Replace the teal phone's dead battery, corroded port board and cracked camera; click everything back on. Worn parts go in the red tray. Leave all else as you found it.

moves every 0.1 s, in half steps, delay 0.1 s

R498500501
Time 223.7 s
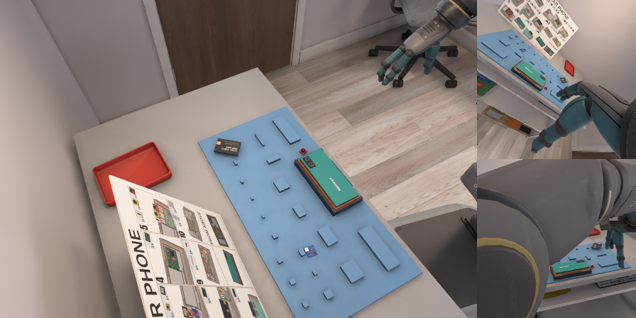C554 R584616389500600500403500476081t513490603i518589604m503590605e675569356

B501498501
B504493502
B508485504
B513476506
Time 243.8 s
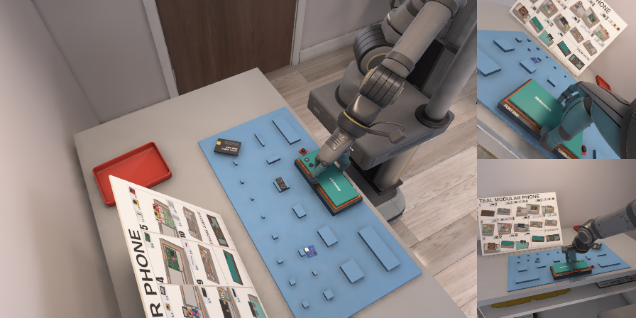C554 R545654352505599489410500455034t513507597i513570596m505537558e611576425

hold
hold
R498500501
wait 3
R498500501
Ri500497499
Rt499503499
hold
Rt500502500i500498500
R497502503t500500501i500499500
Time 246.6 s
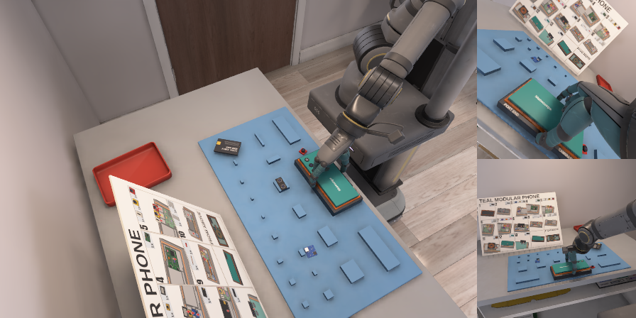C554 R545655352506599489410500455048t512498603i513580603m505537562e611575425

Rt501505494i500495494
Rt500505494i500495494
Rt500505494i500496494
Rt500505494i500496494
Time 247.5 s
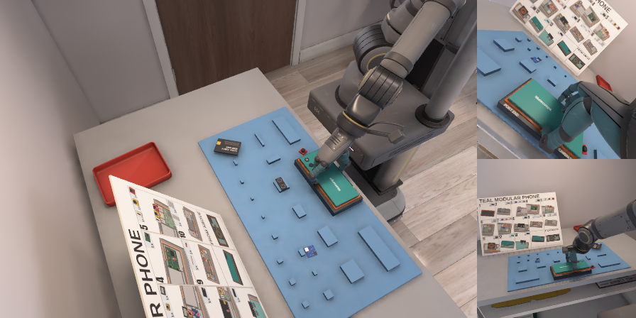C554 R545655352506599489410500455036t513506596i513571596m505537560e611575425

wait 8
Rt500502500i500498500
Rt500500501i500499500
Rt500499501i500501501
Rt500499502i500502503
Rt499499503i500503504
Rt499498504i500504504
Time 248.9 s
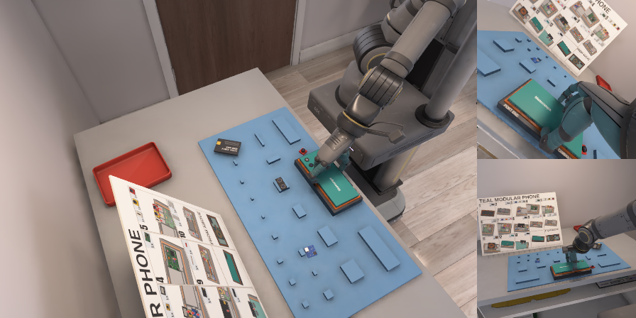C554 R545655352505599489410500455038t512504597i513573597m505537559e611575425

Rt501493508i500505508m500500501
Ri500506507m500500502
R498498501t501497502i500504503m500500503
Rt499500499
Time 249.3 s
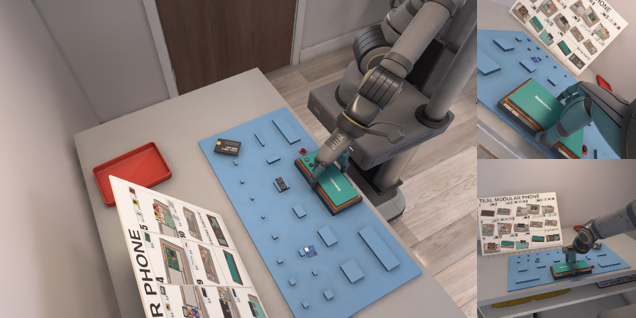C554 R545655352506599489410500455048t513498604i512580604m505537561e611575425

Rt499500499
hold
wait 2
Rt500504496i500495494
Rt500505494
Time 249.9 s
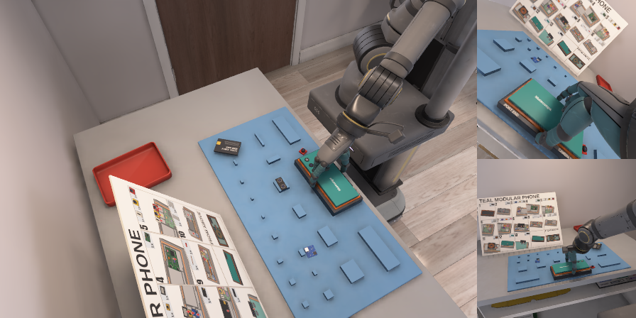C554 R545655352506599489410500455046t512499602i513578603m505537562e611575425

Rt500505494i500496494
Rt500505494i500496494
Rt500505494i500495494
Rt500501499i500498499
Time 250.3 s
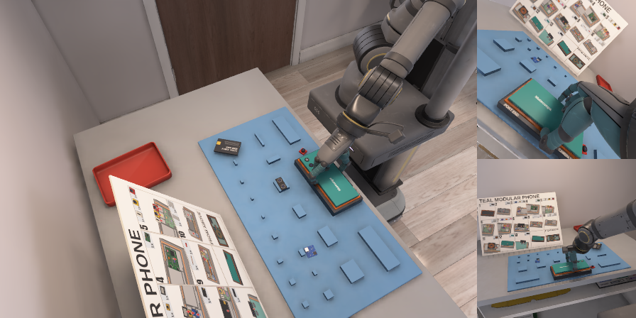C554 R545655352506599489410500455036t513506594i513572594m505537562e611575425

Rt500504502i500496503m500500499
Rm500500498
Rt501505499i501496499
Rm500500498
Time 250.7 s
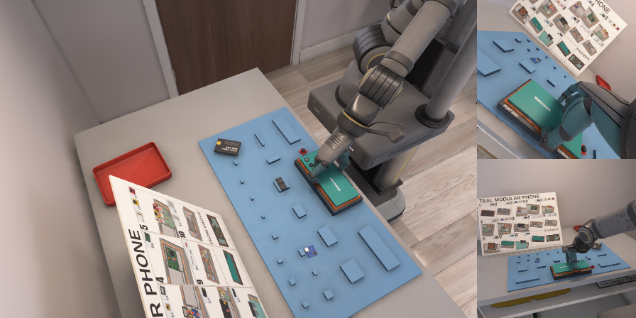C554 R545654352505599489410500455034t513507596i513570596m505537560e611575425

Rt500505498
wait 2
R498500501t500505500i500495500m500500498
R498496501t500506500i500494500
R498494501t500507500i500493499m500500498
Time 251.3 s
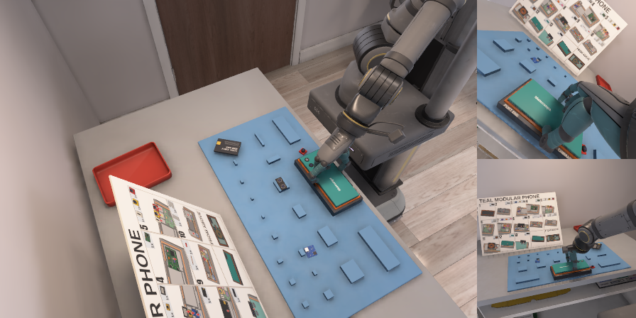C554 R545654352506599489410500455034t513507594i513570595m505537558e611575425

R497490503
R497490503t500508499i501492498m500500498
R497488503t500509499i501491498
R496490501t500510498i501494499
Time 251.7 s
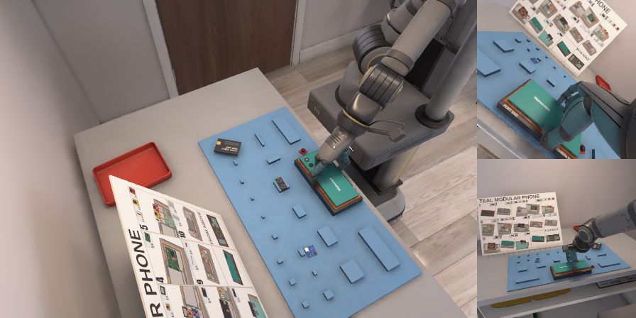C554 R545653352506599489410500455023t513515594i514563593m505537556e611575426

R498494501t501510495i501493496m500500499
R498496501t500493498i501496499m500500507
Rt500496498i500495500
R498498501t500499500i500496501
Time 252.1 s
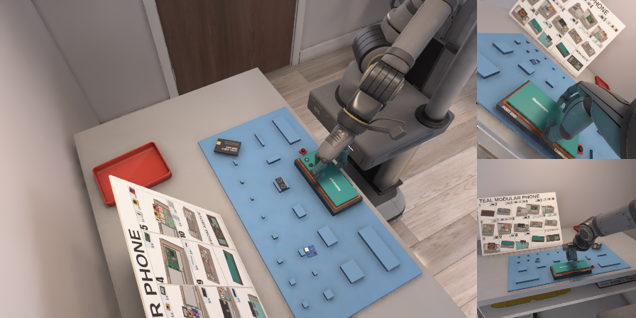C554 R545652352506599489411500455020t513514591i514556592m506537562e611575426

Ri501495500
Rt501504500i501495500
Rt501505499i501495500
Rt501505499i500495500
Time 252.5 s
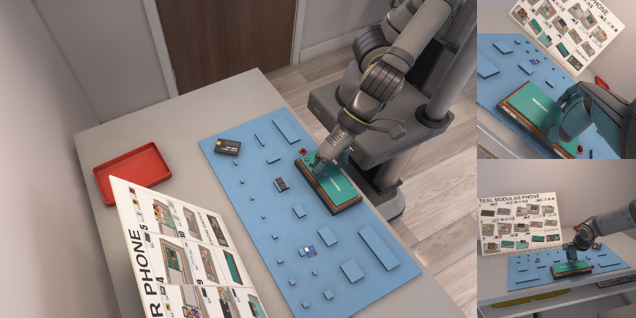C554 R545652352506599489410500455011t514520591i515550592m506537562e612576426

Rt500505500i500495500
Rt500505500i500495500
Rt501504500i501495500
Rt501504500i501495500
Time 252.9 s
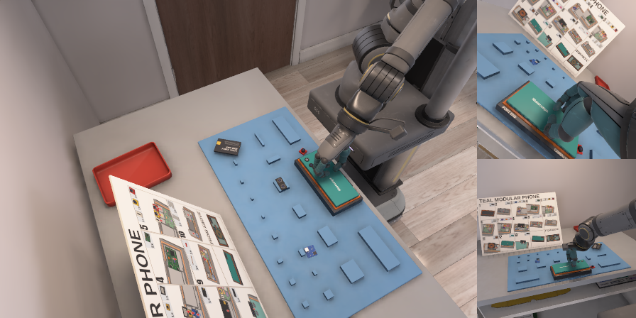C554 R545652352506599489410500455003t514525591i516545592m506537562e612576426

Rt500504500
Ri499504500
R498498501t500496500i498513500
R498494501t499489500i497518500
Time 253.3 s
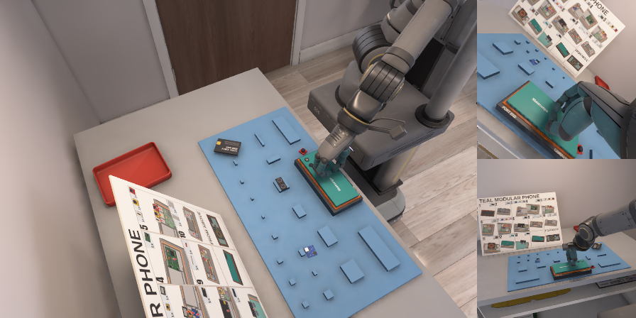C554 R545652352506599489410500455002t514528591i515548592m506537562e612576426

R498492501t499485500i498519499
R498492501t498485503i498518503
Rt499484508i499515508
R498496501t500487508
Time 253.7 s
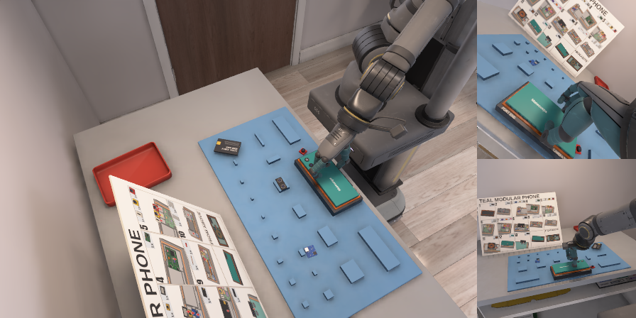C554 R545651352506599489410500455036t513507596i513573598m506537562e612576427

Rt500492505i500506504
Ri500503502
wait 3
R498508501
R498516501
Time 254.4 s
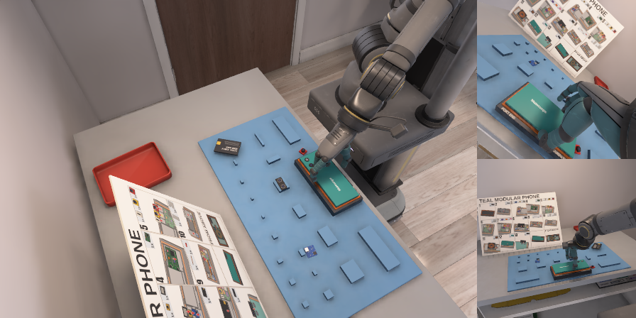C554 R545651352506599489410500455043t513502600i513578601m506537562e612576427

R500522500
R498522501
R498518501
R498512501
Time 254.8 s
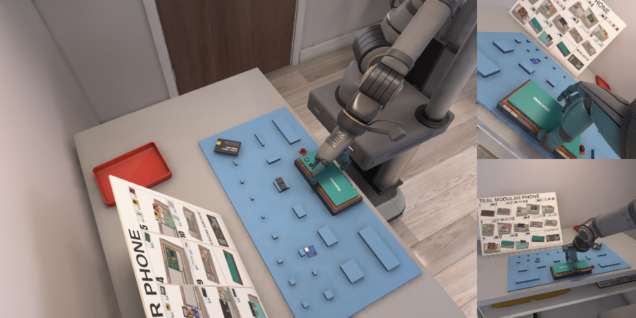C554 R545654352506599489410500455043t513502600i513578601m506537562e611575425

hold
hold
hold
Rt500502498i500497497
Rt500505494i500495494
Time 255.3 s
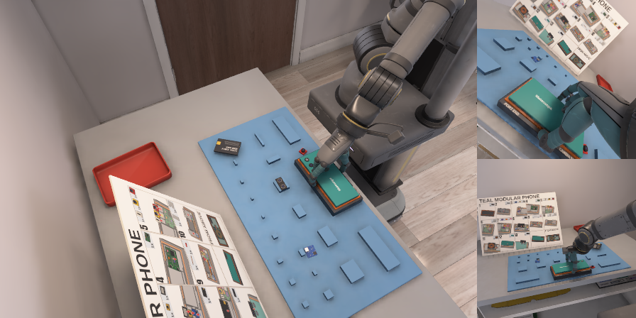C554 R545655352506599489410500455042t513502599i513577600m506537562e611575425

Rt500505494i500496496
Rt500505502i501496502m500500499
Ri501495504m500500498
Rt500507500i501492498m500500497
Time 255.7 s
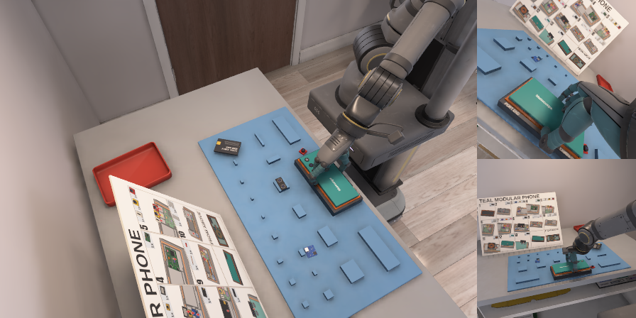C554 R545655352506599489410500455038t513505598i513574599m506537562e611575425

Rt500508497i500492496
Rt500509497i500491497m500500497
Rt500509498
Rt500510499i501490499m500500497
Ri501489498
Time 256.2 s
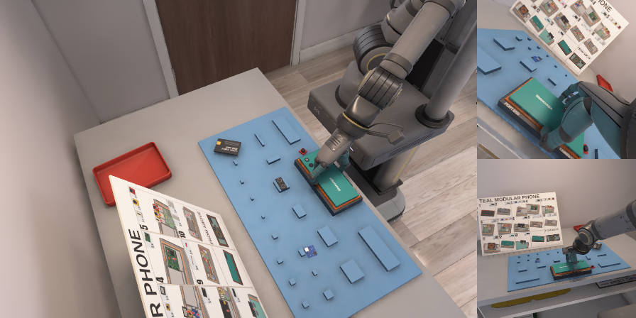C554 R545656352506599489410500455036t513506596i513573597m506537557e611575425

Rt501511499i502488498m500500498
R496494501t501512498i502487498
R496490501
R498488501t500514498i501486497m500500499
R498486501
R499492503m500500498
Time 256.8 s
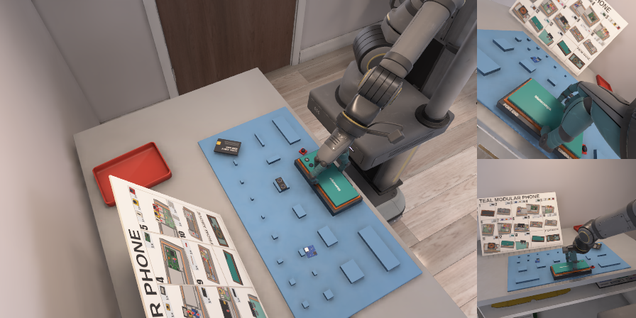C554 R545654352506599489410500455033t513508595i513570596m506537555e611575426

R497492503t500513498i501488497
R497490503i501487497
R499490503t500514498
R500494500
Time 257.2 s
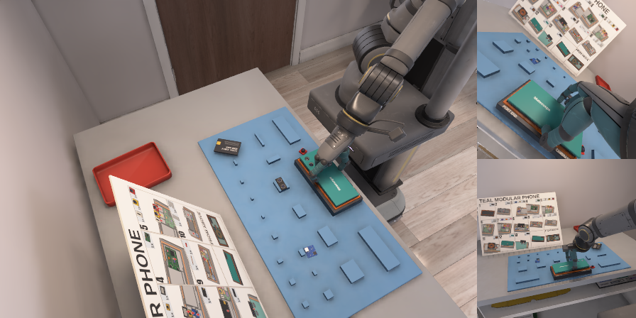C554 R545653352506599489411500455033t513508595i513570596m506537553e611575426

R499494498
hold
R499492498
R499488498
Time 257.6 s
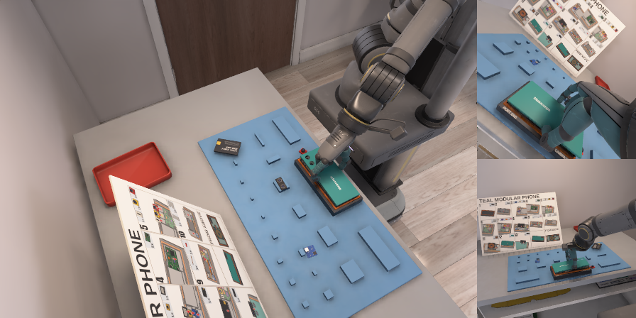C554 R545652352506599489410500455033t513508595i513570596m506537553e611576426

R499482498
R498480501
R498478501
R498478501
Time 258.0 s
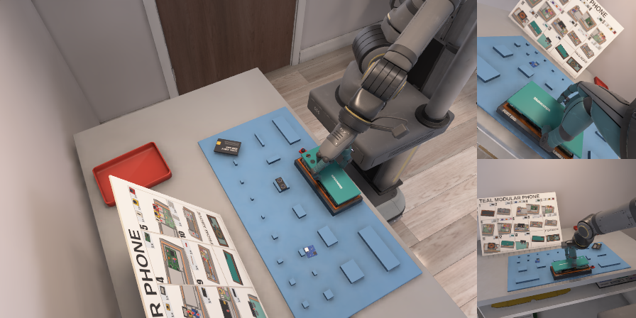C554 R545649352506599489411500455033t513508595i513570596m506537553e612576427

R498480501
hold
hold
hold
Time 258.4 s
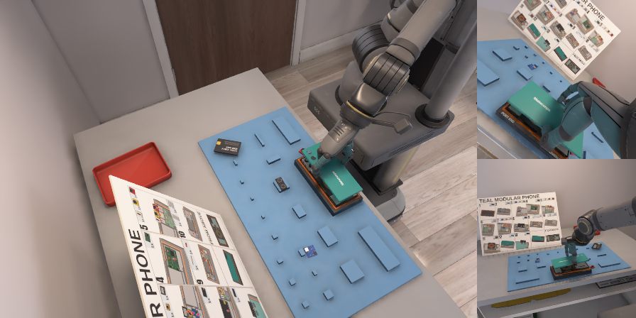C554 R545647352506599489410500455033t513508595i513570596m506537553e613576428

hold
R510500473
R524500445497500499500t501513498i501488498m500501499e486496477
R540502412t501512498i501489498e474494462
R550500394497500497500t501511498e470496451
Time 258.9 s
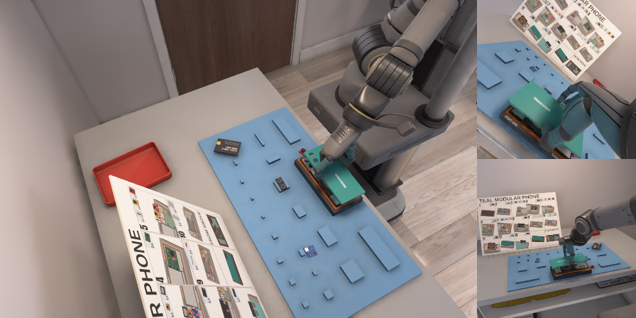C554 R547647347506599489410500455033t513508595i513570596m506538553e611576425

R556500379495500498500e470502438
R558500374494500496500i501490498e476510430
R557508377494500496500t500510499e485520425
R552516387494500496500e493528424
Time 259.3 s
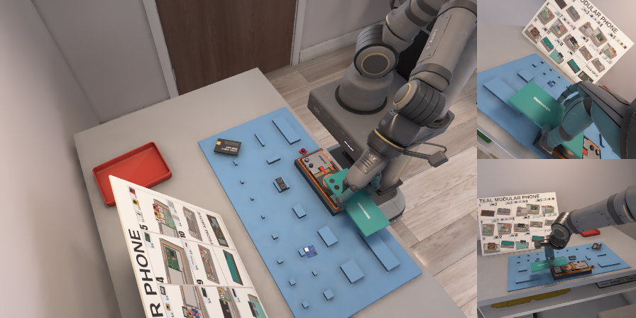C554 R557647327507599487410501456033t513508595i513570596m506538552e607577413

R540536414e499528435
R527550442495498498500e503528448
R512556473
R504550488
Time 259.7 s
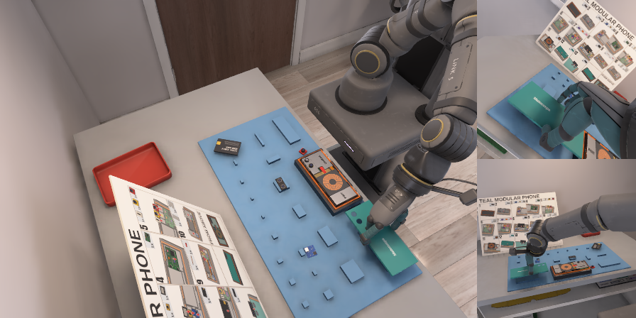C554 R564653313509599485410501455033t513508595i513570596m506538552e608582404

R499536498
R498520501
R498510501
hold
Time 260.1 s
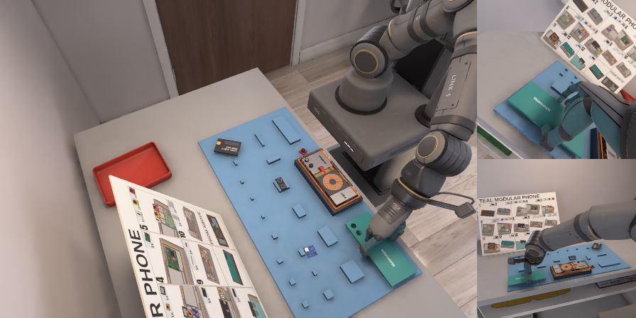C554 R564659312509598484411501455033t513508595i513570596m506538552e609583402

hold
hold
Rt500505499i501495499
R499498503t499500500i500499500
R498494501t500499501i500501501
